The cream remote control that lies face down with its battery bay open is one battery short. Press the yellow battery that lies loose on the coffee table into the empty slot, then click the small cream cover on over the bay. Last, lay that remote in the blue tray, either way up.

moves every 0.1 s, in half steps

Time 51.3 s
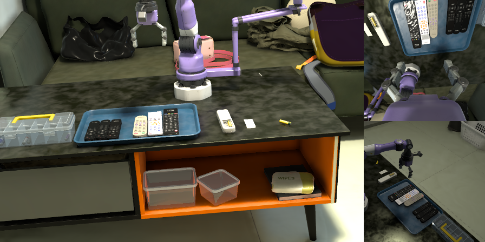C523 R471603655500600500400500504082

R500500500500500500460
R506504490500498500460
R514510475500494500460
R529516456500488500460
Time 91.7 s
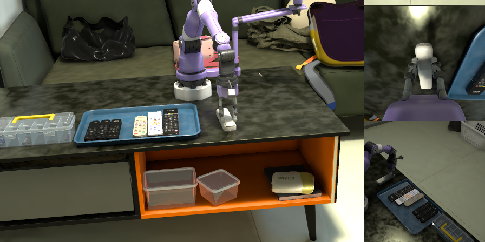C523 R532662635501600500401501489028

hold
hold
hold
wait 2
R501494502
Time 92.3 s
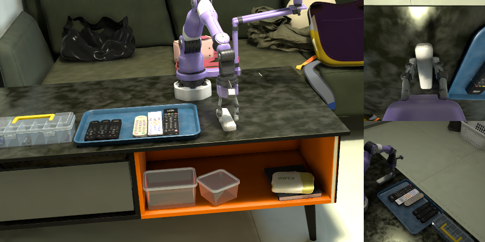C523 R532662635501600500401501489038

R501488502
R501492502501500502500
hold
hold
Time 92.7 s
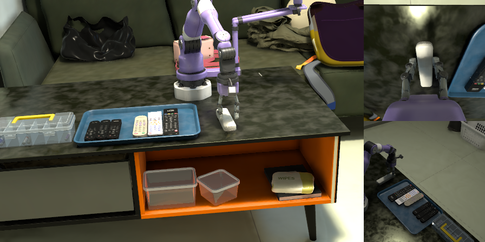C523 R532660636500600500401500489038

hold
R500500500500500500462
R500502500
hold
R498502501
R498502501
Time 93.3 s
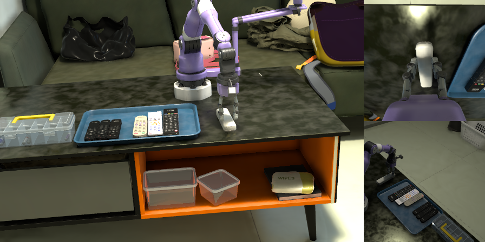C523 R532661636500600500401500489024

hold
hold
hold
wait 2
R500506500
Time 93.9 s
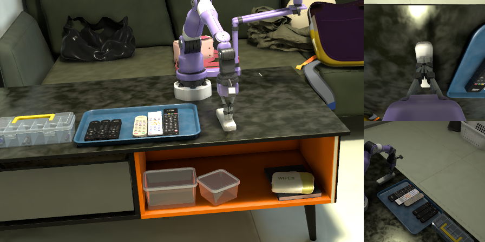C523 R532661636500600500401500489000

R500512500
R500514500
R500512500
hold
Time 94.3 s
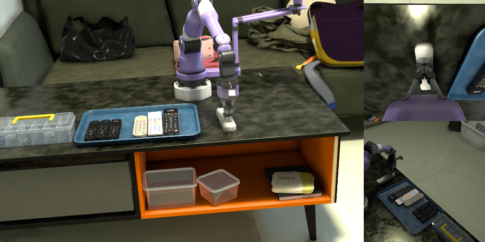C523 R532663636500600500401500489000

R500508500
hold
hold
hold
R501496502500500500540
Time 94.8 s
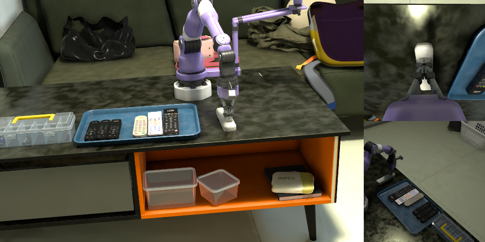C523 R532663636500600500401500489000

R499486507500500500540
R497484526500500500540
R495488543500500500540
R496494540500500500540
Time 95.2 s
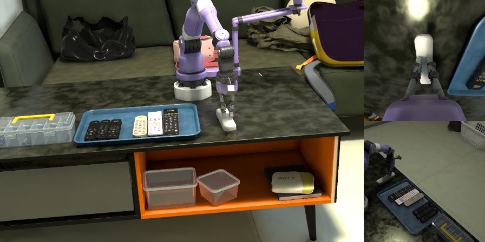C523 R531660641500600500401500489021

R497496530500500500540
R497498517500498500523
hold
hold
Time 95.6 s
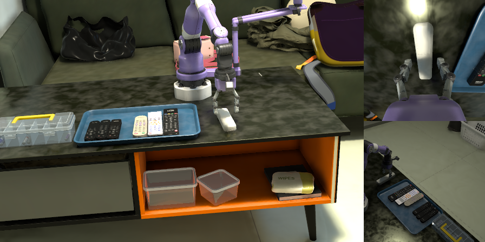C523 R531660645500600500401500488063

hold
hold
R501514502
R501526502
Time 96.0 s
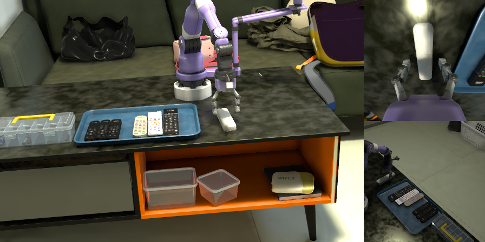C523 R531661645500600500401500488063

R499530503
R498528501
R500516500
hold
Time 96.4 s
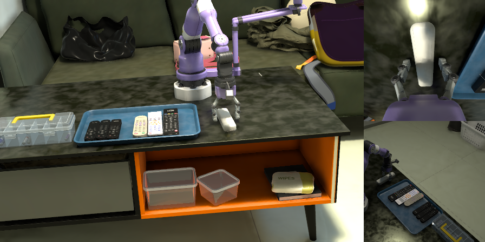C523 R531666646500600500401500488063

R500500500
hold
R500500500500500500460
R500500500500500500460
R500500500500500500460
hold
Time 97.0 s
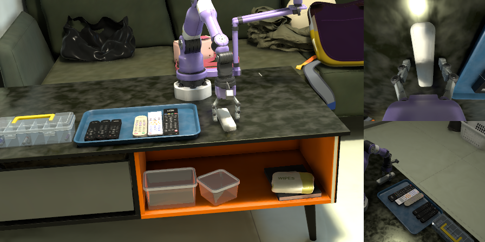C523 R531666646500600500401500488060

hold
R500500500500500500460
R500500500500500500490
R500500500500500500490
R500500500500500500490
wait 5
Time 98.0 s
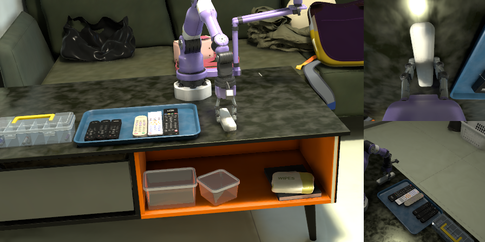C523 R531666646500600500401500488040

R500482500
R499462498
R493440495500504500500
R483428493500510500500
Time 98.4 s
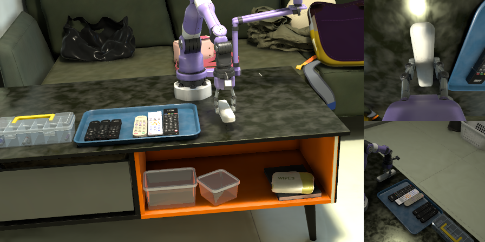C523 R529656645500600500400500491040

R453446486502524499500
R422474479502538499500
R407492480501546502500
R404500483499548503500
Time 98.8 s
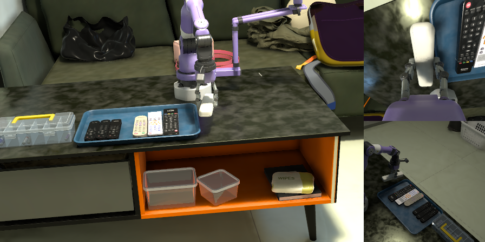C523 R512650641501600500402501520040

R402502489499548503500
R402502496501548502500
R401502503501548502500
R402500509499546503500
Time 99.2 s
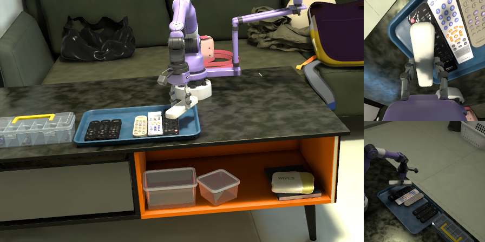C523 R491651641501600500415500553040

R403500516499546503500
R405502521501548502500
R407502529501548502500
R408500535501546502500
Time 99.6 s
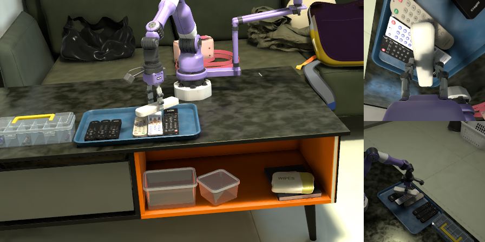C523 R470651647500600500440500580040

R411500541501546502500
R413502546501546502500
R416502551501546502500
R419502557501546502500
